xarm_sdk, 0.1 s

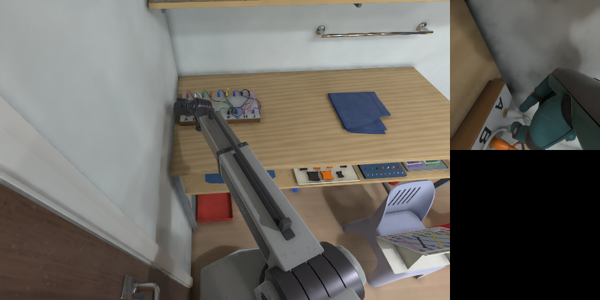R 806 292 892, 69 -13 -72, 19 98 0, 2, tips 16 32 122, 17 66 123, 7 33 79, -8 28 70, -18 30 62. Base. Head -5 53. Camera 28 166 1606, 60 -5 -80, -8 -100 0
arm.set_servo_cartesian([805.7, 292.1, 892.3, -179.9, 44.3, 169.4])
arm.set_gripper_position(21)
arm.move_thumb(16.2, 32.2, 122.0)
arm.move_index(16.5, 65.6, 122.8)
arm.move_middle(6.9, 33.5, 79.3)
arm.move_ring(-7.7, 28.4, 69.7)
arm.move_little(-17.8, 30.2, 61.7)
base.move(0.0, 0.0, 0.0)
head.move(-4.6, 53.2)

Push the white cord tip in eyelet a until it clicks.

arm.set_servo_cartesian([805.9, 291.9, 892.1, -179.9, 44.3, 169.4])
arm.set_gripper_position(0)
arm.move_thumb(15.2, 37.2, 122.0)
arm.move_index(16.5, 60.6, 121.8)
arm.move_middle(5.9, 36.0, 87.2)
arm.move_ring(-8.5, 31.6, 78.1)
arm.move_little(-17.5, 32.3, 70.9)
base.move(0.0, 0.3, 0.0)
